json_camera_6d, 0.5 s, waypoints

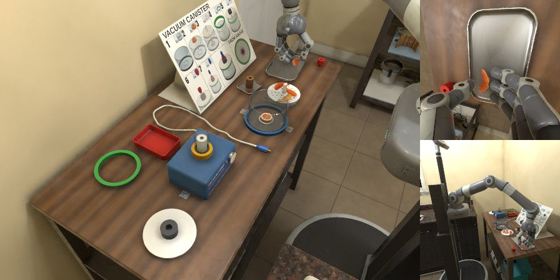R 338 -348 1342, 19 74 65, -87 -18 46, 32, tips 0 -44 176, 30 10 178, 0 10 178, -30 11 178. Base. Camera 776, 0 -68 -73
{"arm": {"position": [0.338, -0.348, 1.342], "rotation": [-0.458, 0.648, -0.609, -0.870, -0.184, 0.458], "gripper": 0.032, "thumb": [0.000, -0.044, 0.176], "index": [0.030, 0.010, 0.178], "middle": [0.000, 0.010, 0.178], "ring": [-0.030, 0.011, 0.178]}, "base": [0.000, 0.000, 0.000]}

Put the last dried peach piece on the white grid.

{"arm": {"position": [0.337, -0.345, 1.346], "rotation": [-0.457, 0.647, -0.610, -0.870, -0.184, 0.457], "gripper": 0.032, "thumb": [0.000, -0.045, 0.175], "index": [0.030, 0.011, 0.178], "middle": [0.000, 0.010, 0.178], "ring": [-0.030, 0.011, 0.178]}, "base": [0.000, 0.000, 0.000]}
